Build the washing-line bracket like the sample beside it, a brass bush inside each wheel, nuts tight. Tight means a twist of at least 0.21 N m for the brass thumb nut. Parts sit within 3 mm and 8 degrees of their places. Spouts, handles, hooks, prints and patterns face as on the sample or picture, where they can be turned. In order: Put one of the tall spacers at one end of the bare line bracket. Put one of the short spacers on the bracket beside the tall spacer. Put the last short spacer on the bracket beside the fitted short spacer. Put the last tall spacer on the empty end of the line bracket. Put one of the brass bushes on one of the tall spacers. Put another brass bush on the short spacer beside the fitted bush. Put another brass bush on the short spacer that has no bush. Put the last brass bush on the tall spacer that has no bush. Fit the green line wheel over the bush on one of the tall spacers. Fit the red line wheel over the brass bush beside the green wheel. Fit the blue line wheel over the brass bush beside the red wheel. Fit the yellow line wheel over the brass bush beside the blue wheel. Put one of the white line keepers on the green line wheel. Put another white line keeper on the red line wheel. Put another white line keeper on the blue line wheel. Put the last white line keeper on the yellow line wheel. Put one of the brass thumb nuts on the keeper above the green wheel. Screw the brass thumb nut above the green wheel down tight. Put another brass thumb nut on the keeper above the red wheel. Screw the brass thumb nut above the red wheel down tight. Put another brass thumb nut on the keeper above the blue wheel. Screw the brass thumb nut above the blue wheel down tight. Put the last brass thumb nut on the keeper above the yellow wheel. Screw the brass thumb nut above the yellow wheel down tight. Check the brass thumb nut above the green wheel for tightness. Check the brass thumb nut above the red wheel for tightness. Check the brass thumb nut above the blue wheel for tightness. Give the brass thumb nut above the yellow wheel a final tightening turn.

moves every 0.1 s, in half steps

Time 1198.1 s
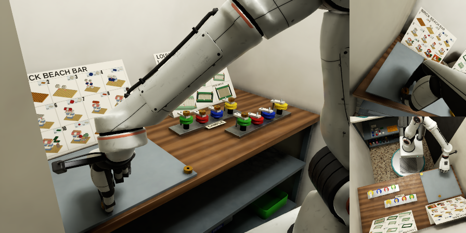C524 R462618386500600500455500589008t521545677i522587678m509562594r486558583l470558575e564491354

hold
R504498502m500501497r500502498l500501498
hold
R502498501m500502498r500502499
hold
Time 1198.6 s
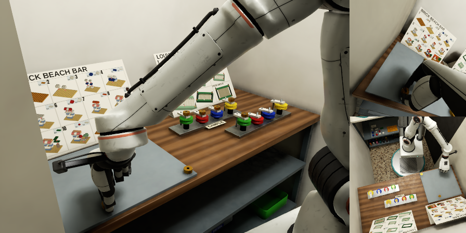C524 R462618386500600500455500589009t521545677i522587678m509564589r486560580l469560573e564491354

hold
R502488501
R502472501
R508448506
